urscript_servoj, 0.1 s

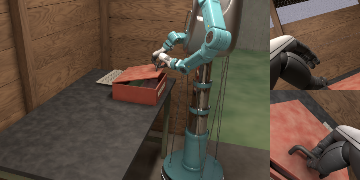R joints 5 8 -57 102 -21 -80 60, 311 -7 1024, -4 1 -100, 100 -1 -4, 0, tips 15 42 124, 21 51 126, 4 48 124. L joints -34 55 -33 112 56 40 -7, 266 214 1114, 59 -53 -60, -71 1 -70, 32, tips 15 -23 125, 21 -70 125, 4 -70 126. Torso joints 610. Base. Camera -65 1771 1618, 27 -88 -39, -96 -29 1
servoj([0.0933, 0.1381, -0.9987, 1.7828, -0.3674, -1.3937, 1.0434]) # right
rq_move(255) # right
set_thumb([0.015, 0.042, 0.124]) # right
set_index([0.021, 0.051, 0.126]) # right
set_middle([0.004, 0.048, 0.124]) # right
servoj([-0.5862, 0.9559, -0.5802, 1.9473, 0.9821, 0.6914, -0.1171]) # left
rq_move(171) # left
set_thumb([0.015, -0.023, 0.125]) # left
set_index([0.021, -0.070, 0.125]) # left
set_middle([0.004, -0.070, 0.126]) # left
set_torso([0.610])
set_base([0.000, 0.000, 0.0000])

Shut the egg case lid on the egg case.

servoj([0.0614, 0.1482, -1.0219, 1.7424, -0.4332, -1.3283, 1.0956]) # right
set_thumb([0.016, 0.062, 0.115]) # right
set_index([0.019, 0.032, 0.116]) # right
set_middle([0.005, 0.042, 0.121]) # right
servoj([-0.5865, 0.9551, -0.5811, 1.9461, 0.9800, 0.6941, -0.1168]) # left
